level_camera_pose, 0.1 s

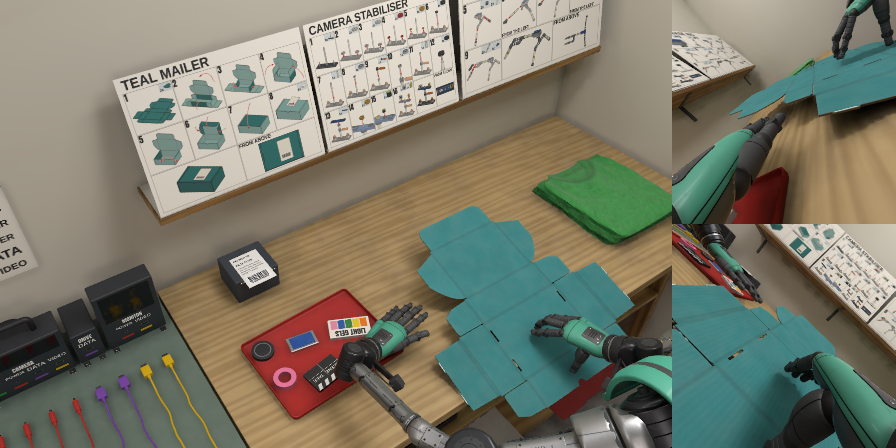R 482 1163 870, -26 90 35, -66 -43 62, 96, tips 15 -13 123, 21 106 124, 4 106 125, -13 107 122, -28 104 102. L 129 1185 891, 26 91 34, -58 42 -70, 30, tips 58 -103 74, 26 -144 97, 4 -153 102, -18 -145 97, -39 -121 88. Base. Camera 2019, -1 66 75, 100 2 0
R620791467474590535434457562096t500500500i500500500m500500500r500500500l500500500 L532796473526591534442542430030t500500500i500500500m500500500r500500500l500500500 B500500500

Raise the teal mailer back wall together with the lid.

R620791468474590535434457562096t500501500 L536797475526591534442542430030t499499500l499498497
